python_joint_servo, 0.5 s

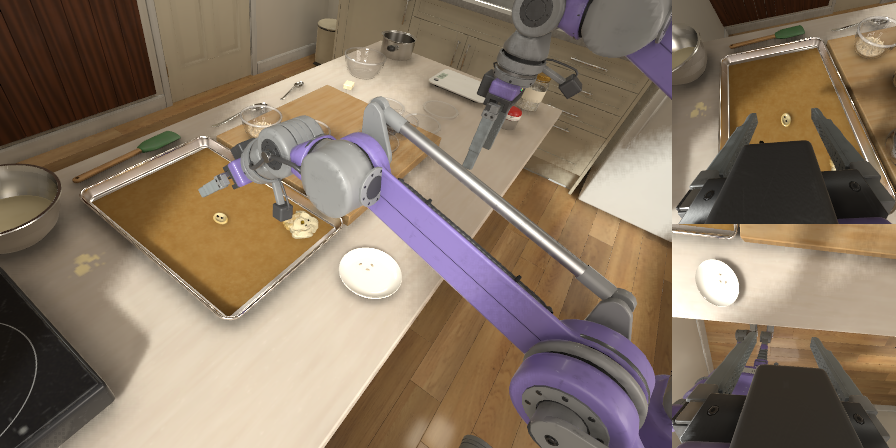R joints 7 9 60 1 80 -7, 435 -226 227, 0 0 -100, 0 -100 0, 80. L joints -8 42 71 -2 35 1, 774 70 127, 70 -9 -71, -13 -99 0, 80. Torso joints 243. Camera 326 428 588, 36 -62 -70, -79 -60 12
right.servo_j([0.117, 0.157, 1.040, 0.020, 1.404, -0.118])
right.gripper.move(0.080)
left.servo_j([-0.137, 0.729, 1.233, -0.040, 0.619, 0.018])
left.gripper.move(0.080)
torso.move(0.243)

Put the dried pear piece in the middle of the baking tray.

finish()
